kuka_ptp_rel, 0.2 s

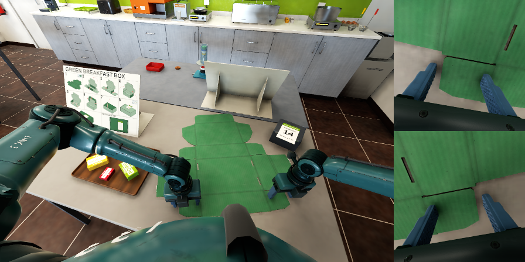R joints 69 48 -103 96 74 -61 36, 423 -232 14, -1 6 -100, 29 -96 -6, 69. L joints 70 34 -114 113 59 -63 106, 322 102 15, 1 -6 -100, 28 -96 6, 69. Torso joints 493. Base. Head 12 45. Camera 107 18 603, 69 15 -71, 21 -98 0

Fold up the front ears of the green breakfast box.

R: PTP_REL {A1 0.41, A2 0.29, A3 0.14, A4 1.05, A5 -0.17, A6 -0.57, A7 0.70}
R: GRIP(69.9)
L: PTP_REL {A1 0.34, A2 -0.06, A3 0.26, A4 0.50, A5 0.25, A6 -0.49, A7 0.27}
